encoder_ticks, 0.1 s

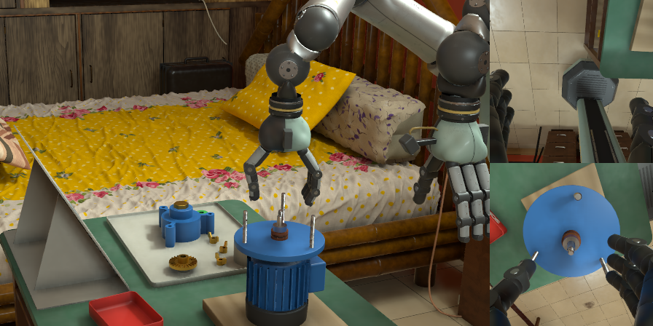R joints 125 15 -121 86 -72 35 -5, 579 -101 274, 0 -1 -100, -95 31 -1, 79, tips 0 -49 145, 23 47 147, 0 48 147, -23 47 147. L joints 147 38 -125 118 -74 39 -108, 448 214 338, 0 0 -100, 0 -100 0, 126, tips 0 76 145, 23 -74 147, 0 -74 147, -23 -74 147. Torso joints 687. Base. Camera 1162 1165 781, -36 -88 -31, -93 37 2
3471,2215,669,3024,1229,2442,1991,79,0,-49,145,23,47,147,0,48,147,-23,47,147,3716,2483,626,3391,1205,2491,816,126,0,76,145,23,-74,147,0,-74,147,-23,-74,147,687,0,0,2048

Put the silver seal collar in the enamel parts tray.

3462,2217,669,3027,1234,2432,1994,65,0,-41,145,23,38,147,0,40,147,-23,39,147,3716,2483,626,3391,1205,2491,816,126,0,76,145,23,-74,147,0,-74,147,-23,-74,147,687,0,0,2048
